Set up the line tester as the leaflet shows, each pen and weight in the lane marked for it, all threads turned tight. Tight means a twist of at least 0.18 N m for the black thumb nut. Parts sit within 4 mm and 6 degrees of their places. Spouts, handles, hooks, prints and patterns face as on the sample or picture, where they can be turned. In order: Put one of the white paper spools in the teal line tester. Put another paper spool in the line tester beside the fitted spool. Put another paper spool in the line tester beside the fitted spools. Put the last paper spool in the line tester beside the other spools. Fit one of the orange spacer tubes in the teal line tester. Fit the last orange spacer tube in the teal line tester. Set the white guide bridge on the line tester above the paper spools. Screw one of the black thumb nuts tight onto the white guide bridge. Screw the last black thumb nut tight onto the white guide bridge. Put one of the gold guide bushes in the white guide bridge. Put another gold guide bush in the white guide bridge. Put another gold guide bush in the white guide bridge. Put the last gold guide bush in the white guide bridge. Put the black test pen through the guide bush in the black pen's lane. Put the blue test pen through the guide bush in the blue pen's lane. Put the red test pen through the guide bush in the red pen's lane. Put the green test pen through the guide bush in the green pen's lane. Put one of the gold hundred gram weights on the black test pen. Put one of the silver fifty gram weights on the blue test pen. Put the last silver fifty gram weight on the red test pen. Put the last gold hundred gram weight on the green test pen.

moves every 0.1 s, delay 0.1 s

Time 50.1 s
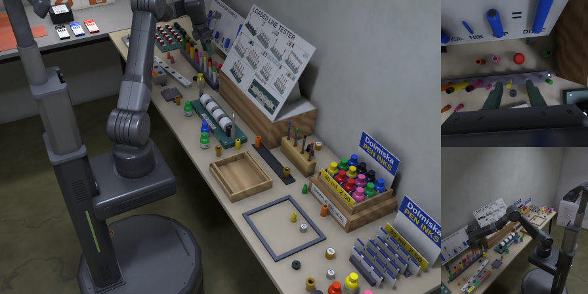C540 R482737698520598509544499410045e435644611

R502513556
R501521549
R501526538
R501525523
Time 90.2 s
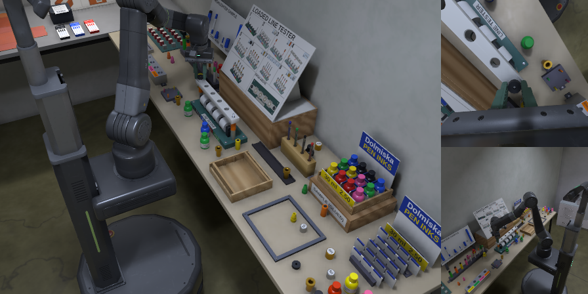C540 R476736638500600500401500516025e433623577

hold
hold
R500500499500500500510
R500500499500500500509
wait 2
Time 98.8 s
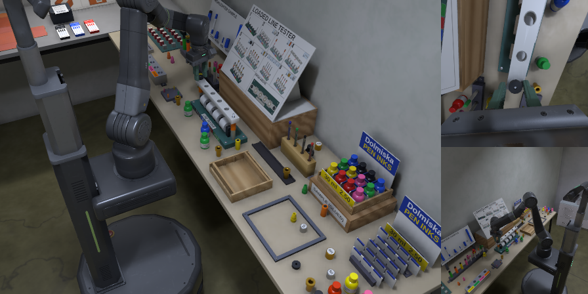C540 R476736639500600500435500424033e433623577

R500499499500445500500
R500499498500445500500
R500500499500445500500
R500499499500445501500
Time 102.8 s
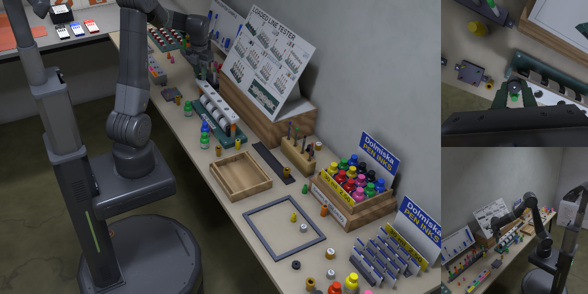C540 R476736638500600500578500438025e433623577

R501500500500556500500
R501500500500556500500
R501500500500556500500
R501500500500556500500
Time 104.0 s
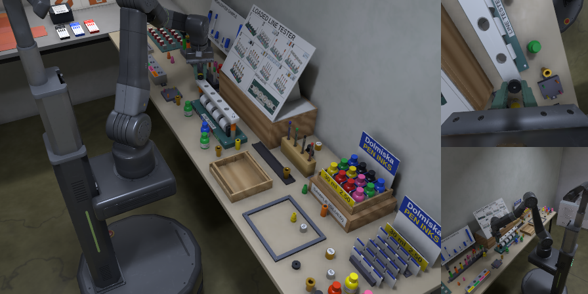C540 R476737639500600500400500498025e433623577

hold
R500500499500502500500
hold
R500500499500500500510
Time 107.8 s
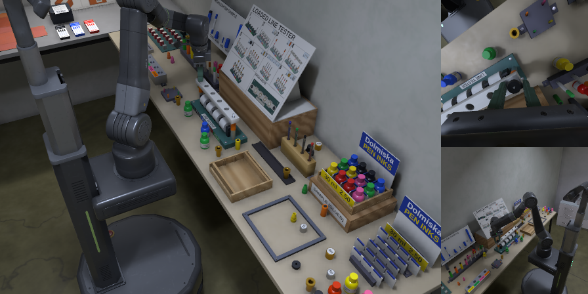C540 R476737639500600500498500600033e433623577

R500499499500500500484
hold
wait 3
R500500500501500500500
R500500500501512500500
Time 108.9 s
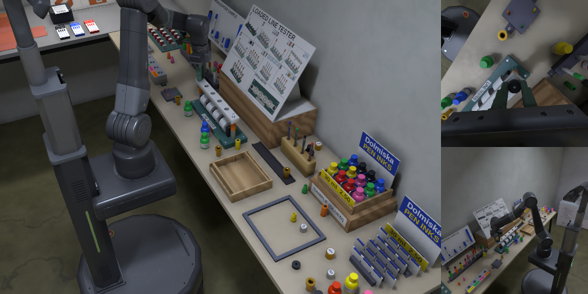C540 R476737638500600499539501592024e433623577

R500500500501556499500
R500500500501556499500
R500500500500556499500
R500500500500556499500
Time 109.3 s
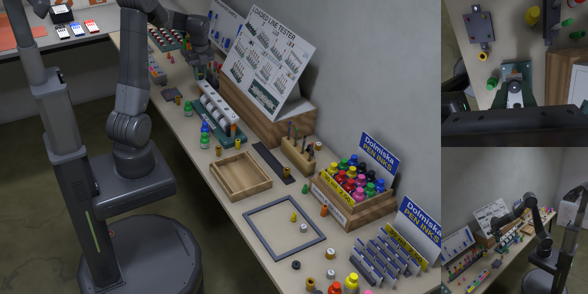C540 R476737638499600500594501534024e433623577

R500500500500556499500
R500500500500556499500
R501500500500556499500
R501500500500556499500
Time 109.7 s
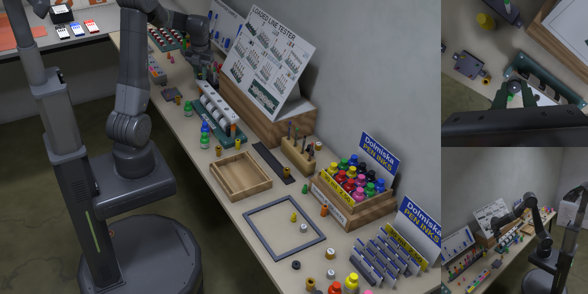C540 R476737638499600500589501454024e433623577

R501500500499556499500
R501500500499556499500
R501500500499556500500
R501500500499556500500
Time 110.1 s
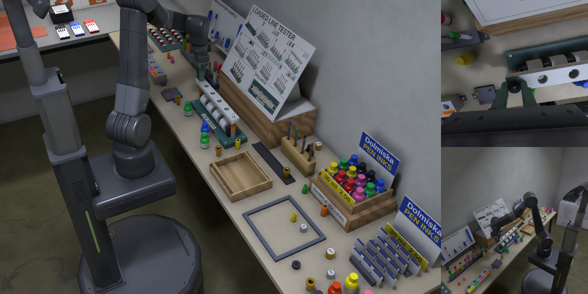C540 R476737638500600501526501403024e433623577

R501500500499557500500
R501500499499557500500
R501500499500558500500
R500500499500493500500
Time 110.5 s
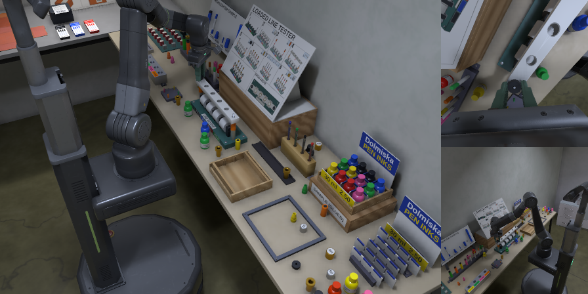C540 R476737638500600500457500410025e433623577

hold
hold
hold
hold
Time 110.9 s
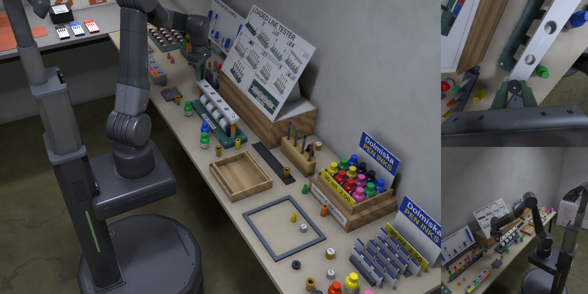C540 R476737638500600500453500412025e433623577

R500499499500499500513
hold
hold
hold
R500499499
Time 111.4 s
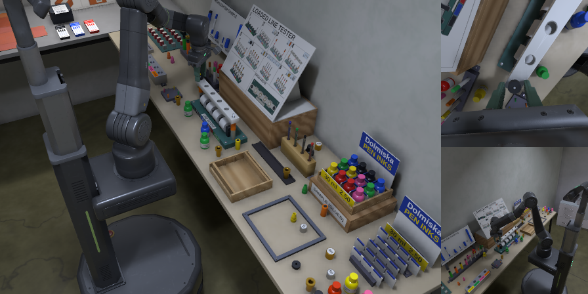C540 R476737638500600500453500412037e433623577

R500492498
R500483496
R501478484
R503478470500499500500
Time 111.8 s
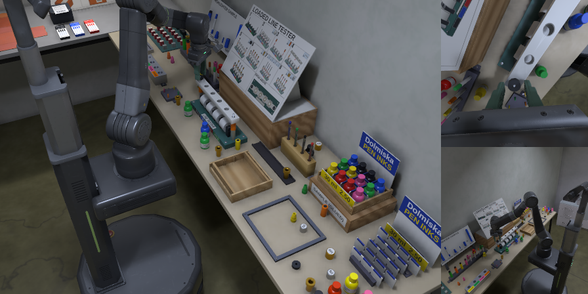C540 R476733638500600500454500411037e432623575

R506486454500498500500
R508497444500497500500
R511504440500496500500
R514507441500495500500
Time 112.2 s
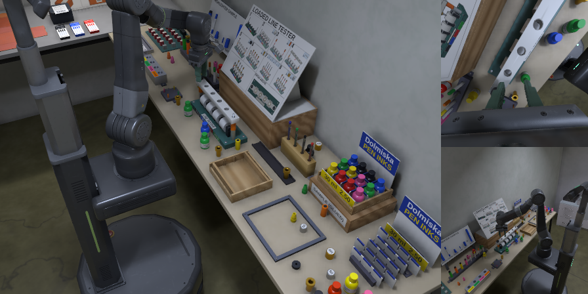C540 R478728620500600500456500410037e429619561

R518508441500493500500
R520508442499492500500
R522508442499491499500
R522509442499490499500
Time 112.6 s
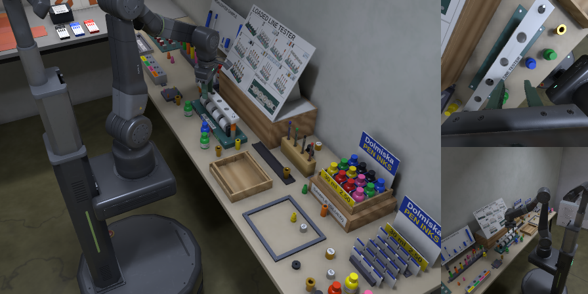C540 R485731595499600501465500406037e426617550

R523509443499490500500
R523509443499490500500
R524508443500490499500
R524508443499490499500
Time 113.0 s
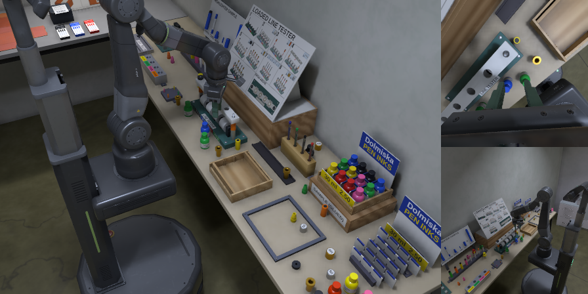C540 R495735571499600501479500402037e428617547

R524508443499490500500
R525509444499490500500
R526509443499491499500
R525509443499491499500
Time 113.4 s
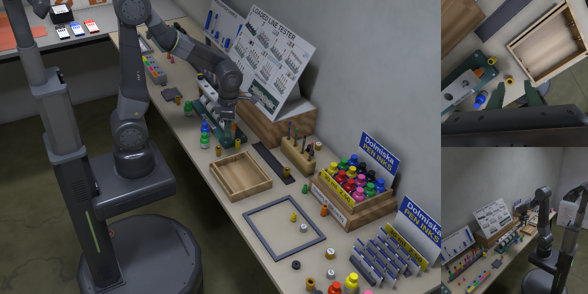C540 R505738547499600501493501400037e436618546

R525508443499490499500
R525508444499490500500
R526508444499490500500
R526509444499490500500
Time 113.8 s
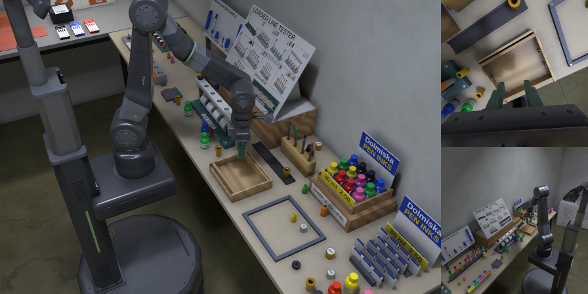C540 R515742523500600501507501400037e449621540

R525509443499490499500
R525509443499490499500
R526508443499490500500
R526508444499490500500
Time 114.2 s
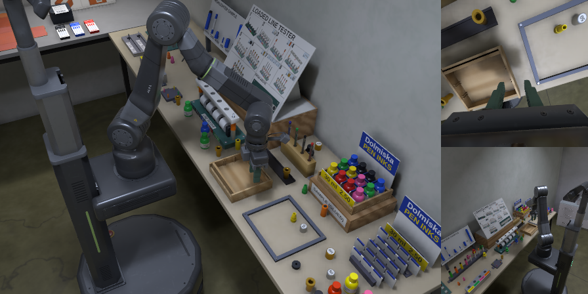C540 R526746499500600501522501402037e463626530

R525508444499490499500
R524508445499491499500
R524508445500492500500
R524508445500493500500
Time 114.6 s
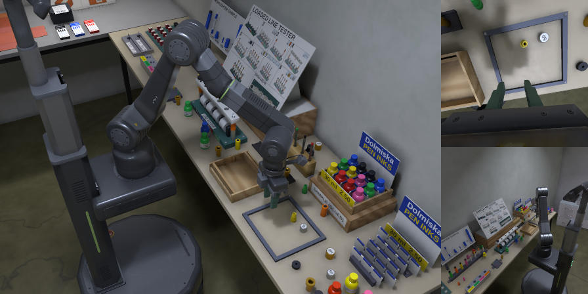C540 R537749475500600500536500407037e476636517

R524509445499494499500
R524509445499495499500
R522510448499497500500
R520511453500498500500
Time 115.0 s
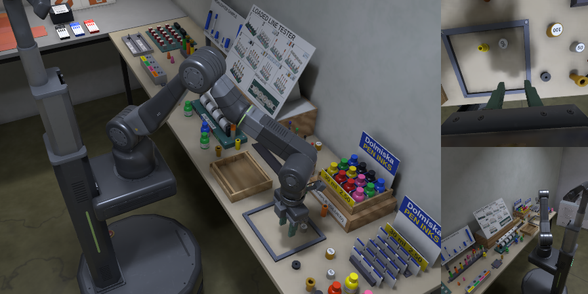C540 R548753451500600501544501410037e486649503

R515512466
R508512480
R503507492499500499500
hold
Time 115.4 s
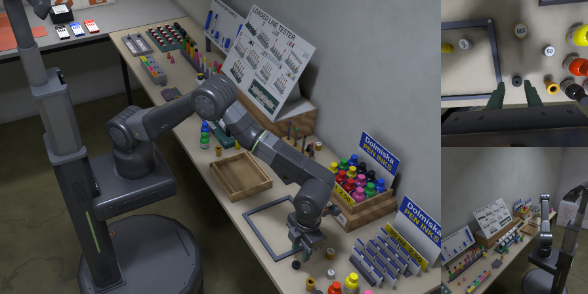C540 R554759435499600501546501411037e493662493

hold
hold
R499499500
hold
R498502500
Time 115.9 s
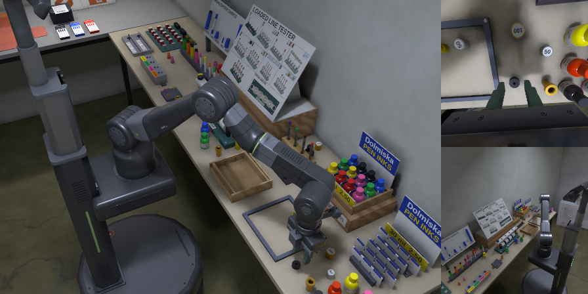C540 R555759434500600500546500411037e493663493

R496508499
R494514498499501500500
R493518498
R494518499
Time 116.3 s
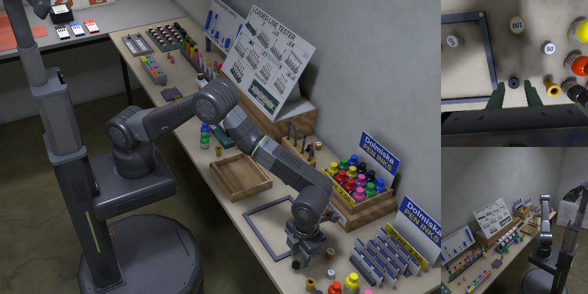C540 R553763434500600500546500411037e493664492

R497514500
R498509501
R499504501
hold
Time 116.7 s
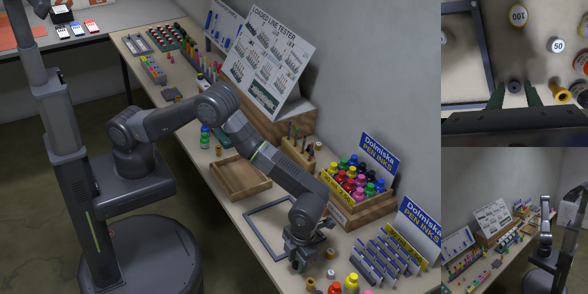C540 R552770433500600500545500411037e494666491

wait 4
R499498502
hold
R499499501
hold
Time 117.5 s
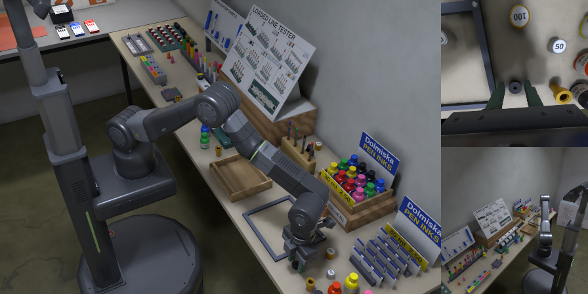C540 R552769434500600500545500411037e494665491

hold
R499499501500500500480
hold
hold
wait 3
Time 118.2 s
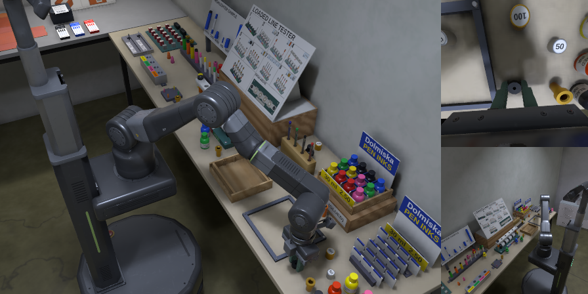C540 R552770434500600500545500411025e494665491

R498495502
R498487505
R495477514500498500500
R490470529500494500500
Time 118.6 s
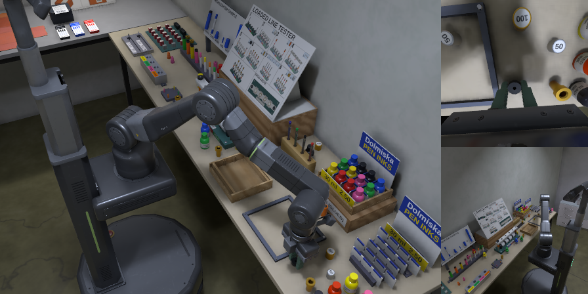C540 R552766435500600500545500411025e494664492

R486469543500488500500
R483473553500480500500
R481478557501471500500
R480481559501464500500
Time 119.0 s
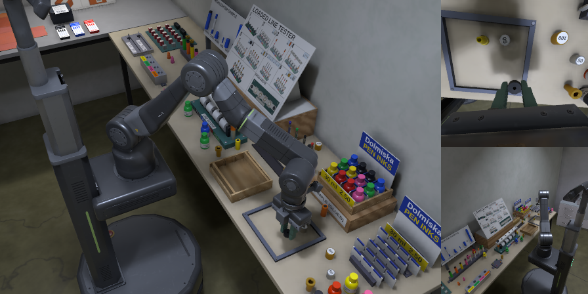C540 R546754455500600499565499424025e486649504

R481483559500459501500
R481484560500457501500
R481484560501456500500
R480484559501456500500
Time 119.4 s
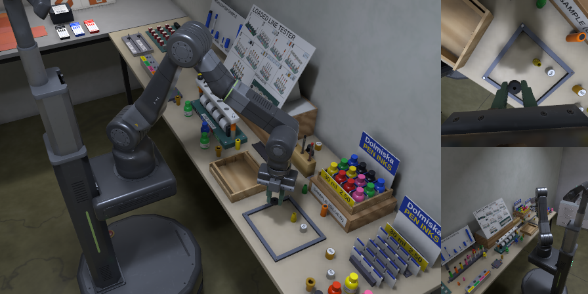C540 R538747480500600499597500475025e476635519

R480484559500456500500
R481484560500456500500
R481484560501456500500
R481484559501456501500
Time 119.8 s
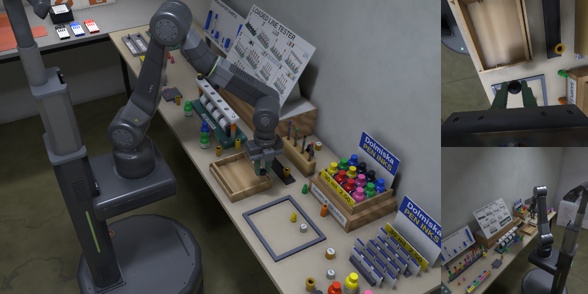C540 R530741505500600499592500540025e463626532

R481483559501456501500
R481483560501456500500
R481484560501457500500
R481484560500457500500
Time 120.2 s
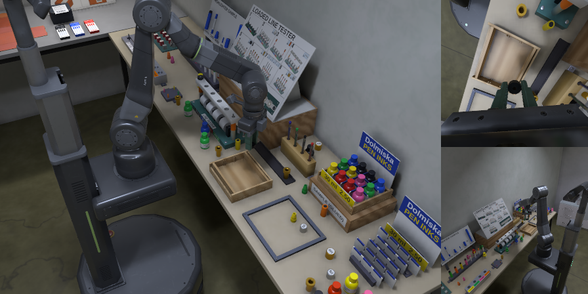C540 R522734531500600500548500588025e450621542

R481485560500460500500
R481486560501465501500
R482490559501472501500
R483496556501481500500
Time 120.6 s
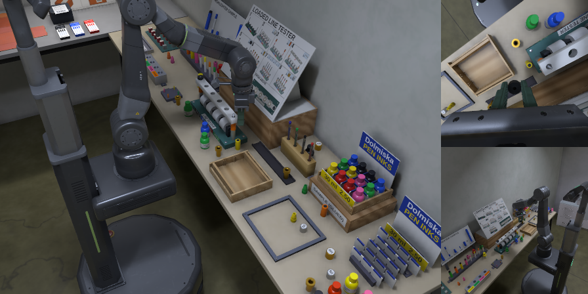C540 R513728556500600499494501600025e438618547

R486503546501489500500
R491510530
R496512515
R499508505
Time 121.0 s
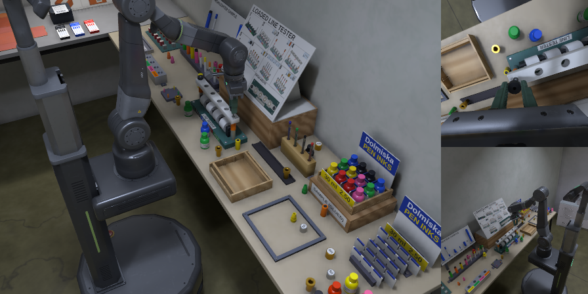C540 R508730572500600500480501598025e436618551

hold
R500499499500500500500
hold
R500500499
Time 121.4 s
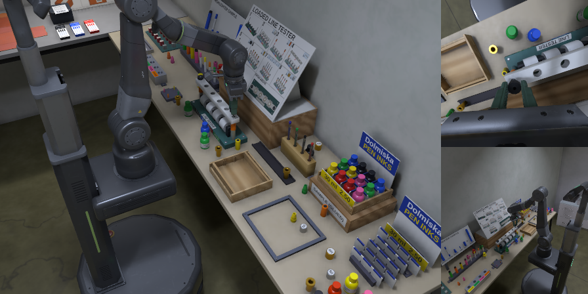C540 R508732574500600500480500598025e437618552

R501502499500499500500
R501503498
R500504499
R499505499
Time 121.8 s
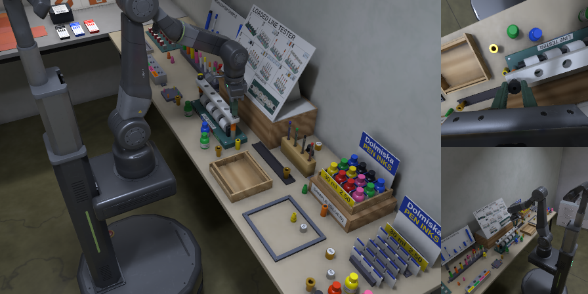C540 R509733573500600500479500598025e438618552

R500505500
R500505500
R500505500
R500506500
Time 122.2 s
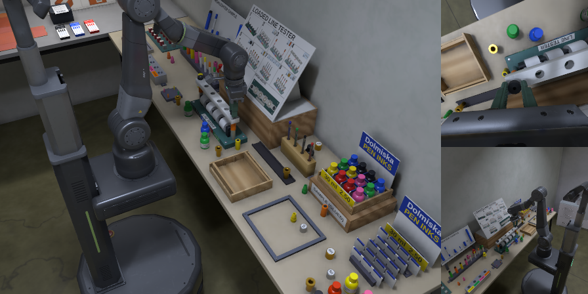C540 R508735573500600500479500598025e439619552

hold
hold
R501500500500523500500
R501500500500546500504
